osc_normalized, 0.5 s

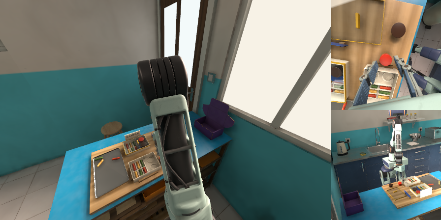R 409 -120 76, 0 1 -100, -91 -41 0, 54. Base. Camera -2 91 687, 75 -42 -51, -49 -87 0

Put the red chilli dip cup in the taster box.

[0.006, -0.004, -0.075, 0.000, 0.000, 0.000, 0.22, 0.000, 0.000, 0.000]
